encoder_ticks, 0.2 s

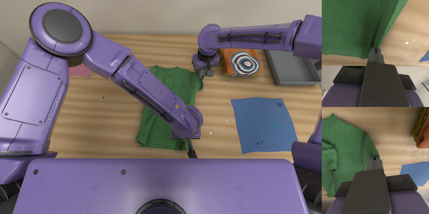R joints 109 31 49 93 -56 -76 64, 528 -187 75, 1 -10 -99, 18 -98 10, 4. L joints 106 -7 59 115 -79 -54 135, 249 -102 39, 1 -15 -99, -2 -99 15, 4. Torso joints 741. Base. Head 0 66. Camera 110 -1 654, 41 0 -91, 0 -100 0
3288,2403,2611,3108,1406,1184,2782,4,3256,1964,2723,3360,1144,1429,3580,4,741,0,0,2048,2049,2800

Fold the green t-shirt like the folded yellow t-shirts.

3317,2319,2608,3083,1457,1135,2906,4,3256,2036,2712,3427,1029,1495,3598,4,742,0,0,2048,2049,2798
